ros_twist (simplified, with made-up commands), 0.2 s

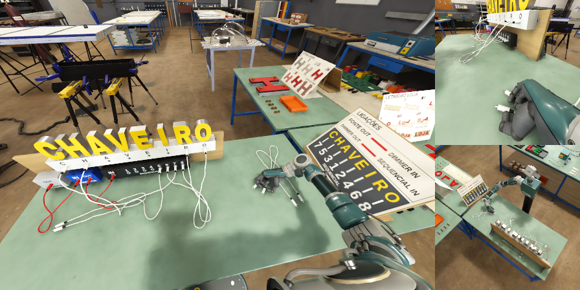R 417 -305 4, -40 42 -81, 69 72 3, 10, tips 17 29 106, 18 65 107, 6 44 74, -10 40 66, -21 39 59. Base. Head -11 46. Camera 131 -21 667, 68 -14 -72, -20 -98 0

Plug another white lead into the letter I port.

twist: {linear: {x: -0.004, y: 0.004, z: -0.015}, angular: {x: 0.00, y: 0.00, z: 0.00}}
gripper: {position: 0.010}
thumb: {thumb_x: 0.000, thumb_y: 0.000, thumb_z: 0.000}
index: {index_x: 0.000, index_y: 0.000, index_z: 0.000}
middle: {middle_x: 0.000, middle_y: 0.000, middle_z: 0.000}
ring: {ring_x: 0.000, ring_y: 0.000, ring_z: 0.000}
little: {little_x: 0.000, little_y: 0.000, little_z: 0.000}
cmd_vel: {linear: {x: 0.000, y: 0.000}, angular: {z: 0.00}}
head: {pan: 0.00, tilt: 0.00}
